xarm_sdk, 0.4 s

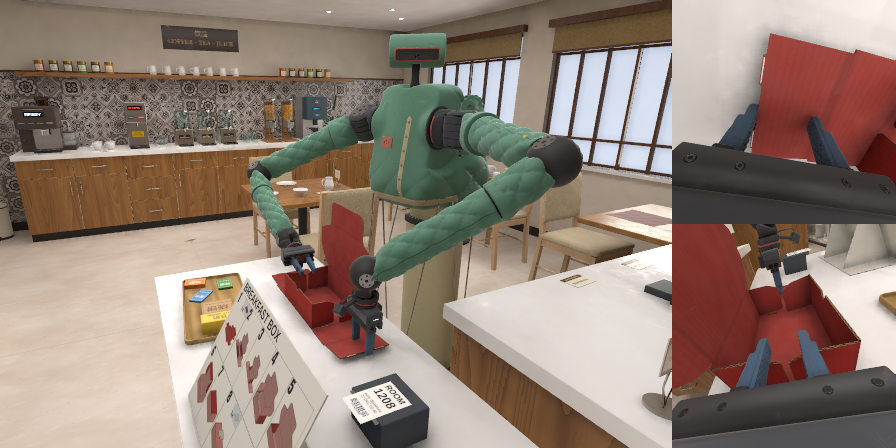R 609 38 933, 25 94 -24, 97 -26 0, 35. L 695 397 869, -2 -7 -100, -26 -96 7, 62. Base. Camera 1375 1090 1499, -62 -73 -29, -76 65 0
right.set_servo_cartesian([609.4, 37.7, 932.6, -179.5, -76.2, 74.6])
right.set_gripper_position(272)
left.set_servo_cartesian([695.1, 396.9, 868.9, 175.8, 0.2, -14.8])
left.set_gripper_position(476)
base.move(0.0, 0.0, 0.0)

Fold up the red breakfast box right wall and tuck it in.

right.set_servo_cartesian([607.0, 37.5, 919.5, -175.5, -75.0, 70.7])
right.set_gripper_position(284)
left.set_servo_cartesian([690.0, 377.3, 907.6, 175.7, 0.2, -14.9])
left.set_gripper_position(466)
